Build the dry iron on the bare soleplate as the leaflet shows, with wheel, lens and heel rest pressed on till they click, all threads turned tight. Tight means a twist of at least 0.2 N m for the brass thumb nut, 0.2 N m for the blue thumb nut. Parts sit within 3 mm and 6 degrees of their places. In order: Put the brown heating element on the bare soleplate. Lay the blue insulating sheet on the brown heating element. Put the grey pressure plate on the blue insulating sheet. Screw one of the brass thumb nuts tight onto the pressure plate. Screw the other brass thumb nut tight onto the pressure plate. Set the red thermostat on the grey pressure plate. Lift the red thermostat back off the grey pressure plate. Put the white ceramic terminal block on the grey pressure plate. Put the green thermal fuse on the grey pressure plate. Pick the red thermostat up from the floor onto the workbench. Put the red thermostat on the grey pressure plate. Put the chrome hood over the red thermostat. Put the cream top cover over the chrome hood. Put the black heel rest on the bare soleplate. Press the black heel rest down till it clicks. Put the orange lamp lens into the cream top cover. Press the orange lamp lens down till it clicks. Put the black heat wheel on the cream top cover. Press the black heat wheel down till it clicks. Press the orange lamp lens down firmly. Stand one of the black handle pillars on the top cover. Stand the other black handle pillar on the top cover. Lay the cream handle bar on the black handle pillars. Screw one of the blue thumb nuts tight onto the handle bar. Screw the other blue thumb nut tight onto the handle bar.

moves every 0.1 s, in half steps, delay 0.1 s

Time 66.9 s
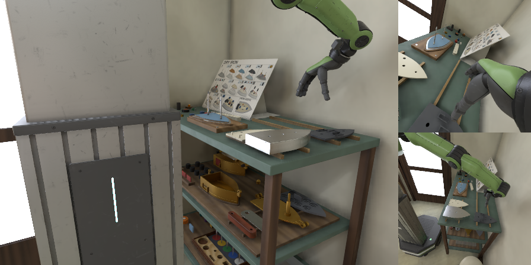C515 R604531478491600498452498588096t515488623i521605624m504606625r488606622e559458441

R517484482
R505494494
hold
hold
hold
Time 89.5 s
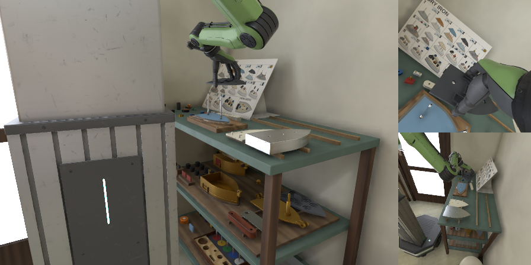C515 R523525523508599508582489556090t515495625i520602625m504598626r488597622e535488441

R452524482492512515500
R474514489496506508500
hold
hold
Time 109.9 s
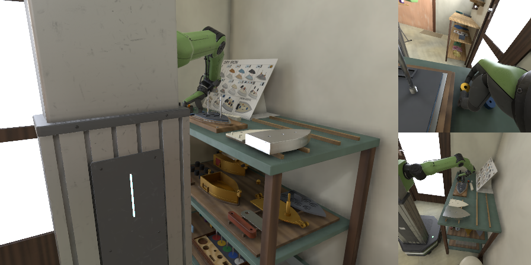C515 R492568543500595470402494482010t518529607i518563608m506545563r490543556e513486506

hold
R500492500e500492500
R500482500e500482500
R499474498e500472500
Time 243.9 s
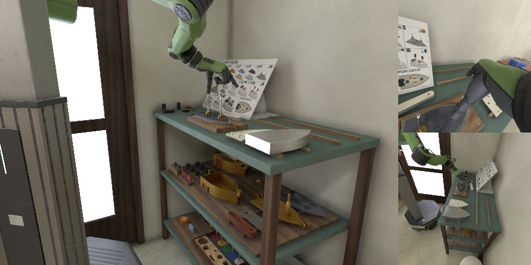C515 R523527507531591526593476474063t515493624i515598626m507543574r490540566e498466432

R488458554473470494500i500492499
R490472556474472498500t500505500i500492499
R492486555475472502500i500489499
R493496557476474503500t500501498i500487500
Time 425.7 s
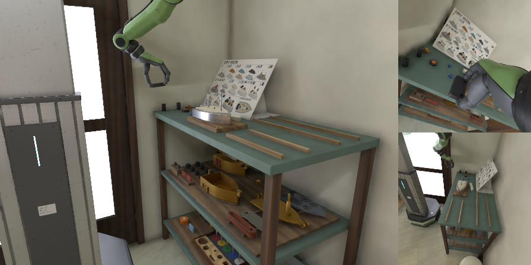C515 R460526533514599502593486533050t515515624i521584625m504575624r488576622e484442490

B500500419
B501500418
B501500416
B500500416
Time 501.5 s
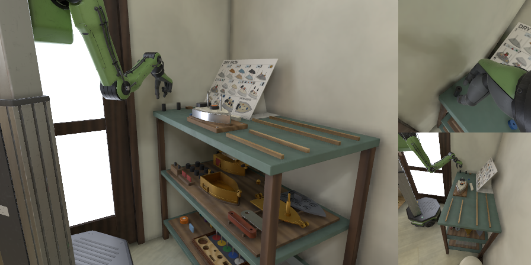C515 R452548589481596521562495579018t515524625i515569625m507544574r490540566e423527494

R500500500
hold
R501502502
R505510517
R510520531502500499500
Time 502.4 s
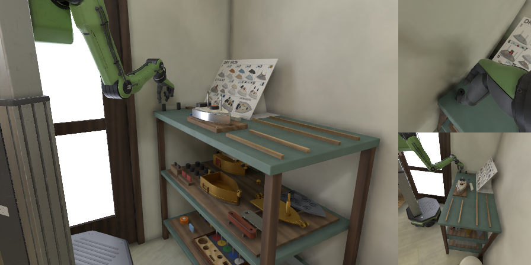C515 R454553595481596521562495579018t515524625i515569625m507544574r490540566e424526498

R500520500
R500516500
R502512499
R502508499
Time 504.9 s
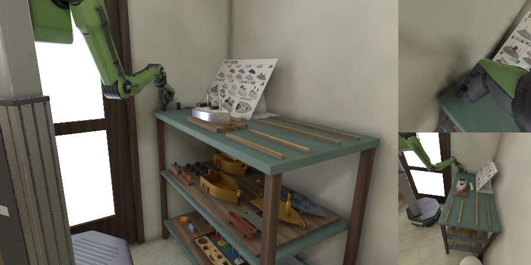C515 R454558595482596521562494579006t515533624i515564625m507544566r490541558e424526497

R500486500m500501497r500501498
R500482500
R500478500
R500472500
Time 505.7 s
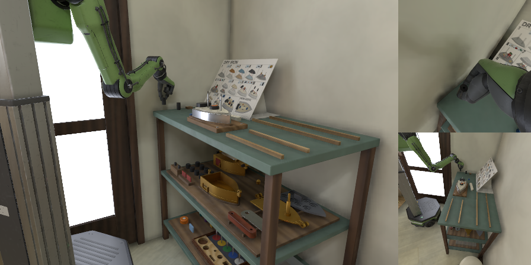C515 R454549595482596522562494579006t515533624i515564625m507545563r490542556e425525499

hold
R498500501 B500500496
B500500482
R500500500 B500500464
R503500497 B500500448
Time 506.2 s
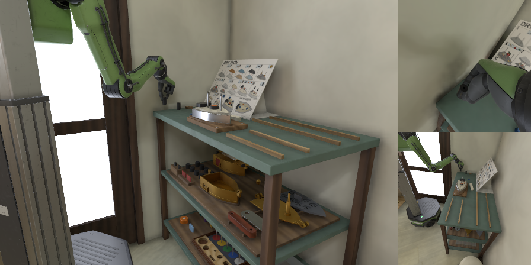C515 R458549593482596522564494577006t515533624i515564625m507545563r490542556e427525496

B500500440
B500500438
B500500445
B500500459
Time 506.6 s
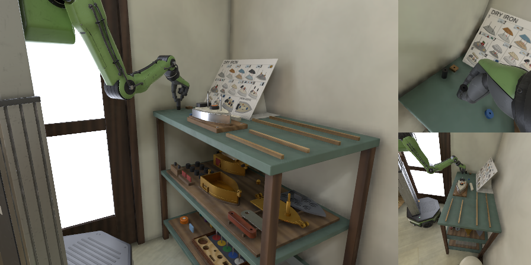C515 R477549577486596524575494566006t515533624i515564625m507545563r490542556e431525487

B500500478
hold
R499500503
hold
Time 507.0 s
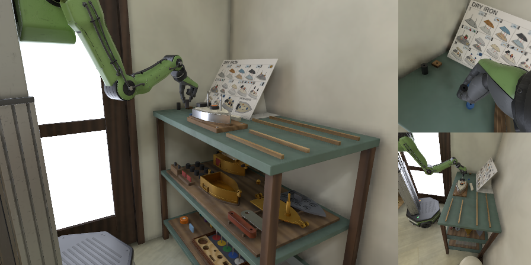C515 R486549568488596526580494559006t515533624i515564625m507545563r490542556e432525482

hold
hold
R507486489498504501500
R516472478498508501500
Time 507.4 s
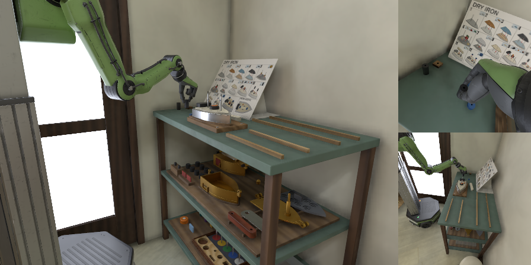C515 R485549568488596525580495559006t515533624i515564625m507545563r490542556e433525482

R525458467498512501500
R531450459497516503500
R536442449497522503500
R540440441497524503500
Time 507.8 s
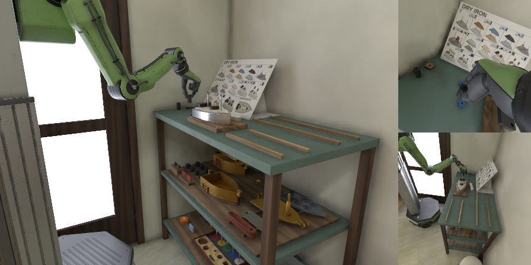C515 R491539560489596525586497551006t515533624i515564625m507545563r490542556e439524479

R542442434496528501500
R541446430498530501500
R540452427498532501500
R539458425499532498500
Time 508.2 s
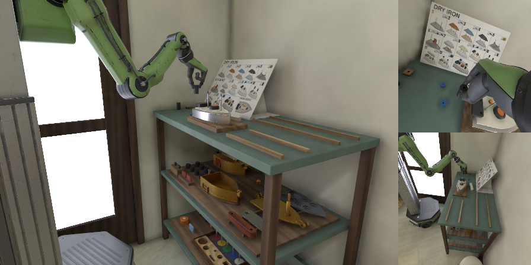C515 R499529548492596526594498535006t515533624i515564625m507545563r490542556e446523474

R538468427501530496500
R535478430501528496500
R528490441501524496500
R522500455501518496500
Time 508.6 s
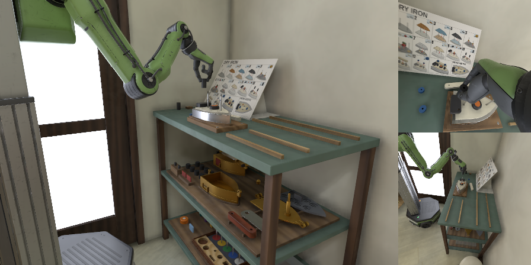C515 R508521531501596527599496510006t515533624i515564625m507545563r490542556e456521461

R511502476
R504500492
hold
R501500502500500500500
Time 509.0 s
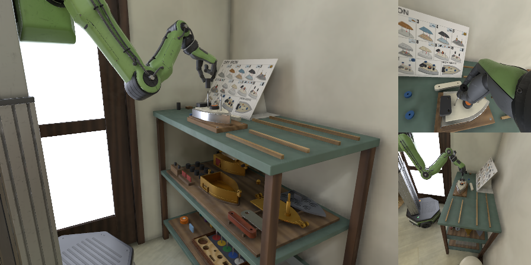C515 R510521527504596527600494505006t515533624i515564625m507545563r490542556e457520458

R500502500
R500508500
R500514500
R500514500502500499500
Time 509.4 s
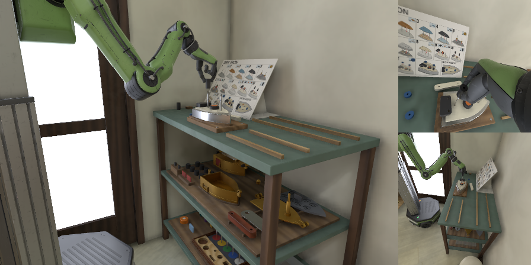C515 R510523527504596528600494505006t515533624i515564625m507545563r490542556e457521457

R500510500
R500508500
R500508500
R500508500
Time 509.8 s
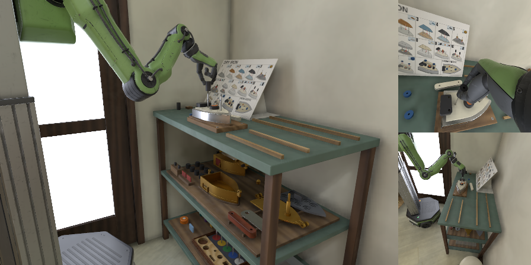C515 R510525527504596528600494505006t515533624i515564625m507545563r490542556e456521456

R500508500500498500500
R500514500
R500524500500498500500
R500542500500496500500
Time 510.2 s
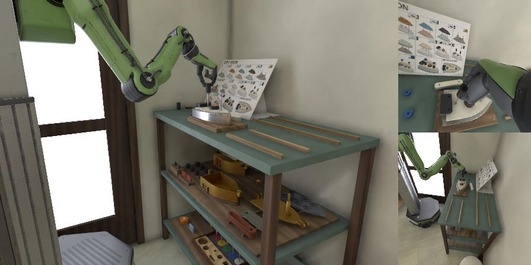C515 R510528527504596528600494506006t515533624i515564625m507545563r490542556e455522454

R500558500500494500500
R500554500500494500500t500510497r500501500
R500538500500496500500
R498526501
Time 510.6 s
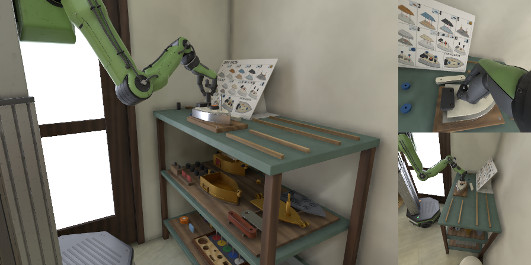C515 R510538527503596528599494509006t515533624i515563625m507545563r490543556e451524451

R498518501500498500500
R500512500
R500508500
hold
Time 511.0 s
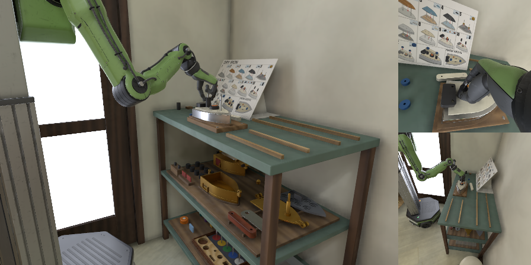C515 R510542527502596528599494511006t514533624i515563625m507545563r490543556e450524450

hold
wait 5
Rt500505499i501494499
Rt500501500i500499500
Rt500499500i500501500
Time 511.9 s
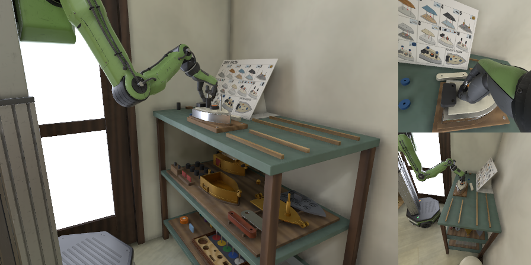C515 R510542527502596528599494511007t514532624i515564625m507545563r490543556e450524450

Rt500498500i500503500
Rt500497500i500503500
hold
Rt501496500m500499503r500499503
Rt501496500m500499506r500499505
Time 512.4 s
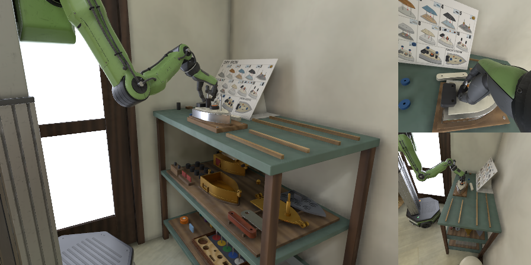C515 R510542527502596528599494511012t514529624i515567625m507545563r490543556e450524450

Rr500499505
Rr500499505
Rm499500502r500499505
Rm499500502r500499504
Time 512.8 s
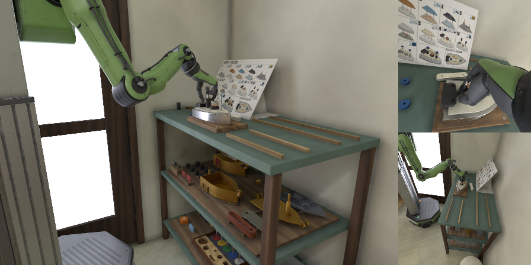C515 R510542527502596528599494511015t515526624i515568625m507544568r490542561e450524450

Rr500499503
Rm500500502
Rm500500502
R500498500m500500502
R500494500m500500502
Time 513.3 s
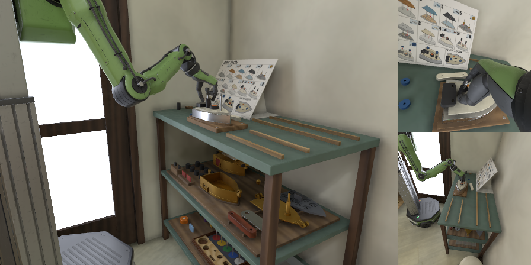C515 R510542527502596528599494511015t515526624i515568625m506543571r490540566e450524450

R500490500m500500502
R500486500499500498500m500500502
R500480500m500500502
R500474500
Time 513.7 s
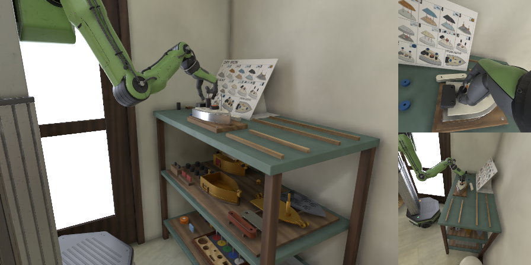C515 R510540527503596528599494511015t515526624i515568625m506543573r490540566e450524450

R500468500499502498500
R498464501
R498462501497502499500
R500458500
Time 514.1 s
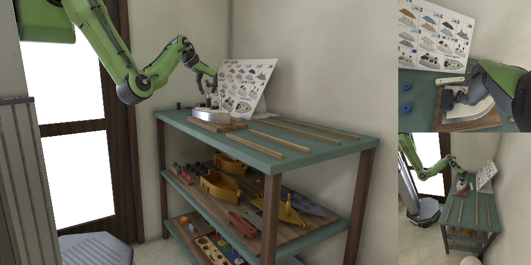C515 R510532527504596528599493510015t515526624i515568625m506543574r490540566e453523453

R500464500
R500482500
R500496500500500500500
R500500500
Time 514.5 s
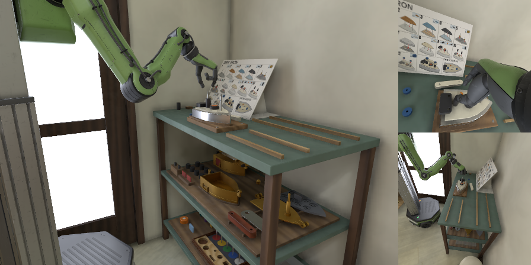C515 R510527527505596527599492509015t515526624i515568625m506543574r490540566e455522454

hold
R496504522499494503500t500498500i500502500
R491512564498482507500
R485522593499474509500
R486532601500472506500
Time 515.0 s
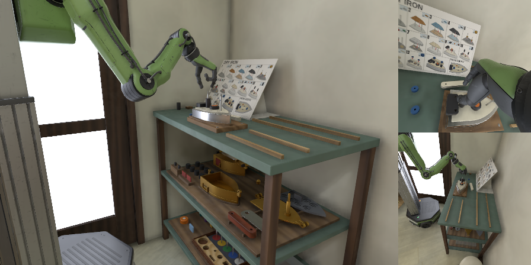C515 R509530538498597526598496520018t515524624i515570625m506543574r490540566e452522465

R486540595501472504500
R484546589503472501500
R482552583502474499500
R482554577503478497500
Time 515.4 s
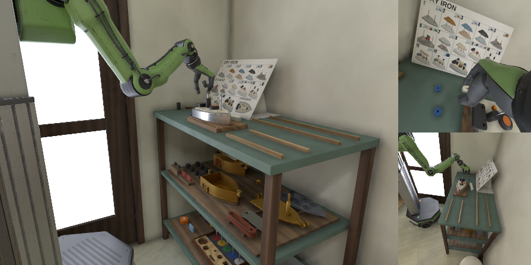C515 R506538555492596525593498537018t515524624i515570625m506543574r490540566e448521476

R484548564505482496500
R486540548505486496500
R491526530503492497500
R496512514
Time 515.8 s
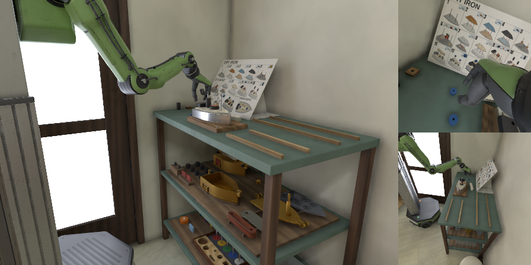C515 R502548568491596526587495549018t515524624i515570625m506543574r490540566e444520484

hold
R498500501500500500500
hold
B500500504
B500500518
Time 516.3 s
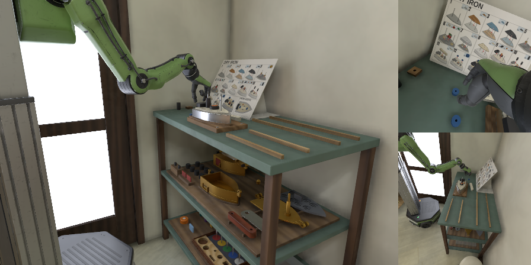C515 R502548569491596526587495549018t515524624i515570625m506543574r490540566e443520485

B500500536
R499498503 B500500552
B500500560
R499500503 B500500561
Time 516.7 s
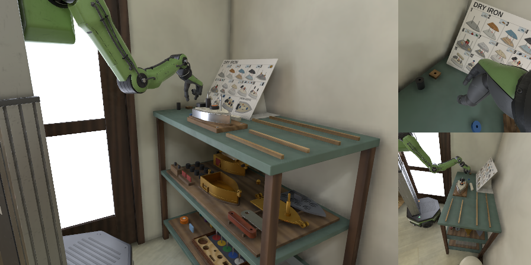C515 R486548586487596525579495561018t515524624i515570625m506543574r490540566e440520495

B500500553
B500500539
B500500521
R501498497
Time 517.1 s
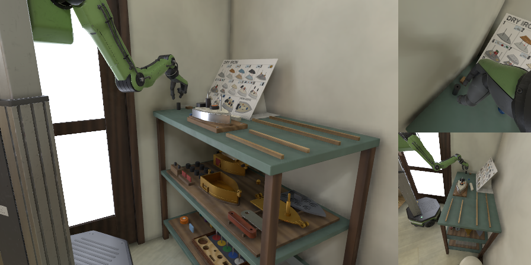C515 R470548600484596523571495570018t515524624i515570625m506543574r490540566e435520504

R503498497
hold
hold
hold
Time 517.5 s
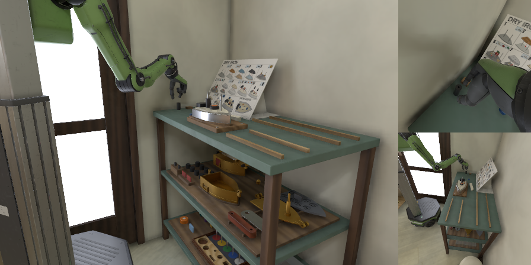C515 R471548599484596523572495570018t515524624i515570625m506543574r490540566e436520503

R505512517
R512522532
R512524532
R509522520
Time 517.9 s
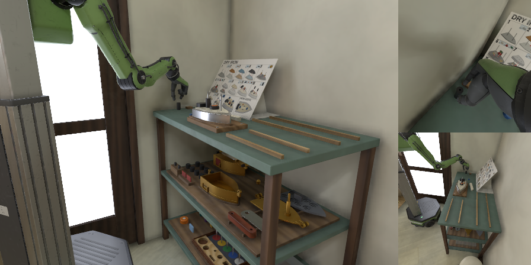C515 R472551604484596523571495570018t515524624i515570625m506543574r490540566e436519506

R503522510
R501522502
R500520500
R500516500500500500500
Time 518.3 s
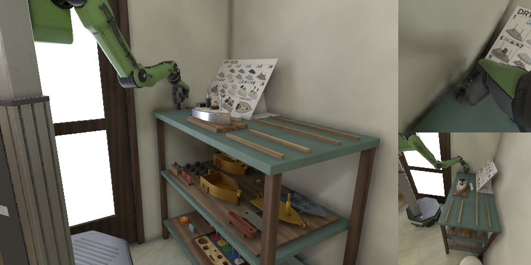C515 R473556606484596523571495570018t515524624i515570625m506543574r490540566e437517508

R500510500
R499508498
hold
hold
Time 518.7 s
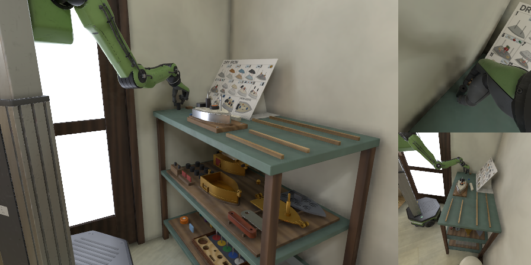C515 R473558605484596523571495570018t515524624i515570625m506543574r490540566e437517508

Rt500505500i500496500
Ri500495500
Rt500505500i500495500
Rt500504500i500495500
Rt500504500i500495500
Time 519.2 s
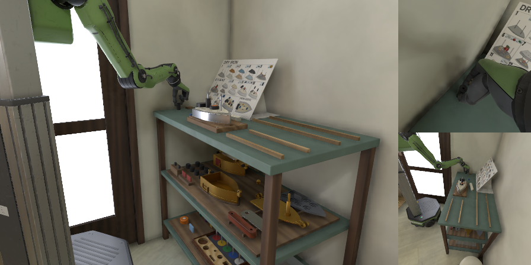C515 R473558606484596523571495570011t515529624i515565625m506543574r490540566e437517508

Rt500504500i500495500
Rt500501499i500497499
Rt501506498i501494498m500500499r500500499
Rt501510497i501490497m500500497r500500497
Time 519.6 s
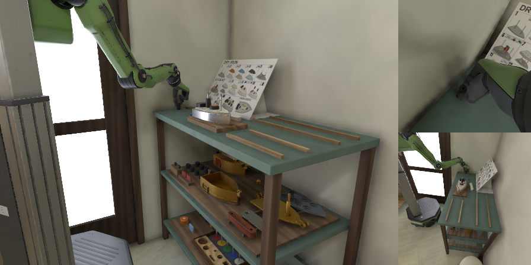C515 R473558606484596523571495570008t515530624i515563626m506543574r490540566e437517508

Rt501512497i501490497
Ri501489497m500500497r500500497
Rt501512497i502489497m500500497r500500497
Rm500500497
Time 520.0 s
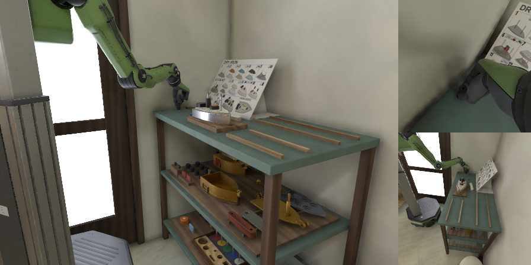C515 R473558605484596523571495570007t515531624i515562625m506544571r490540563e437517508

Rm500500497r500500497
hold
Rt502511497m500500497r500501497
hold
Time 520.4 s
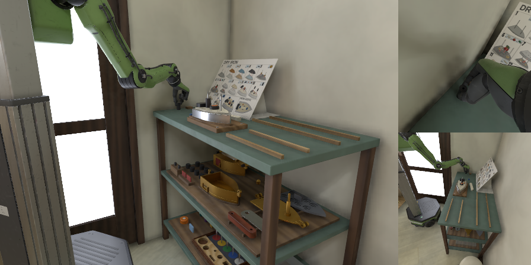C515 R473558606484596523571495570007t514531624i516562626m506544568r490540559e437517508

R500496500
R500490500m500500497r500501498
R500484500
R500480500
